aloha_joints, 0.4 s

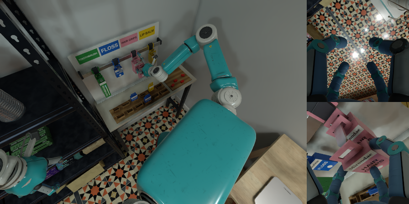R joints 101 62 -115 120 26 -68 -61, 566 -282 280, 85 -18 -49, -48 10 -87, 124, tips 0 -98 105, 32 0 124, 0 39 123, -32 0 124. L joints 110 95 -63 113 -51 115 -37, 294 358 516, 1 0 -100, 0 -100 0, 48, tips 0 31 123, 30 0 124, 0 -30 124, -30 0 124. Torso joints 574. Base. Camera 61 186 976, 33 -39 -86, -75 -67 1
[1.915, 1.651, -1.108, 1.977, -0.887, 2.014, -0.639, 0.38, 0.000, 0.031, 0.123, 0.030, 0.000, 0.124, 0.000, -0.030, 0.124, -0.030, 0.000, 0.124, 1.770, 1.087, -2.008, 2.094, 0.448, -1.188, -1.062, 0.98, 0.000, -0.098, 0.105, 0.032, 0.000, 0.124, 0.000, 0.039, 0.123, -0.032, 0.000, 0.124, 0.574, 0.000, 0.000, 0.000]

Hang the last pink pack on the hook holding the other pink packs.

[1.914, 1.651, -1.108, 1.977, -0.888, 2.014, -0.639, 0.38, 0.000, 0.031, 0.123, 0.031, 0.000, 0.124, 0.000, -0.031, 0.124, -0.031, 0.000, 0.124, 1.766, 1.082, -2.006, 2.062, 0.447, -1.168, -1.072, 0.98, 0.000, -0.099, 0.105, 0.017, 0.000, 0.120, 0.000, 0.039, 0.123, -0.018, 0.000, 0.120, 0.574, 0.000, 0.000, 0.000]
